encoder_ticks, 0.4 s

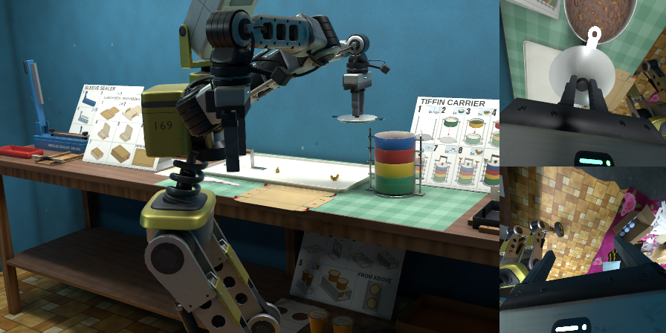R joints 118 12 70 104 60 95 57, 160 -554 1116, 0 0 -100, 0 -100 0, 110. L joints 95 69 -80 89 -88 106 -7, 440 410 1031, -1 0 -100, -47 -88 1, 23. Torso joints 392. Base. Camera 279 -1590 1349, -9 97 -23, 100 8 -5
3393,2187,2841,3231,2729,3133,2701,110,3135,2830,1143,3064,1050,3253,1972,23,392,0,0,2048

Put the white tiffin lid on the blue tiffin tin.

3397,2187,2836,3225,2725,3139,2703,110,3162,2611,1089,2825,1030,3216,1956,0,388,0,0,2048
